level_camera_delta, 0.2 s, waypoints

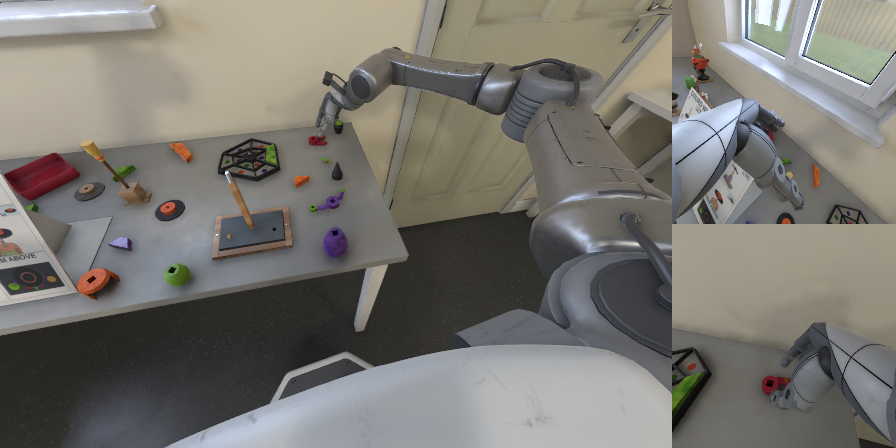R -50 414 675, -49 87 -9, -11 3 99, 25, tips 14 21 133, 17 78 135, 7 47 80, -11 44 71. L -496 80 340, 28 69 66, 94 -6 -34, 104, tips 9 10 133, 25 -112 135, 6 -113 135, -11 -113 131. Base. Camera 461, 0 80 60, 100 0 0

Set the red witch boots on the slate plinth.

R500500500500500500501t500501500i500501500m500500501r499500500 L495500499498500502500 B500500500
